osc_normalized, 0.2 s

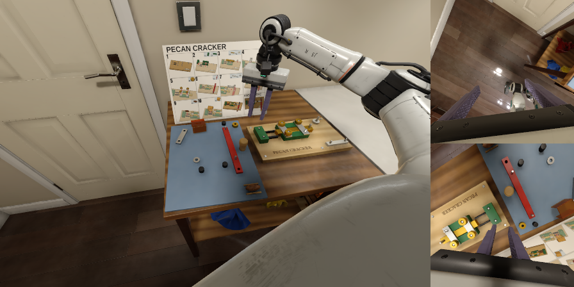R 494 -415 92, 0 0 -100, 83 56 0, 34. L 347 349 190, 0 0 -100, 33 -94 0, 128. Base. Head -29 46. Camera 140 -40 444, 61 -34 -72, -49 -87 0

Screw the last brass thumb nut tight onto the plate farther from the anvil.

[0.197, 0.133, -0.030, -0.004, 0.001, 0.363, 0.47, 0.000, 0.000, 0.000, 0.000, 0.000, 0.000, -1.00, 0.000, 0.000, 0.000, 0.000, 0.000]
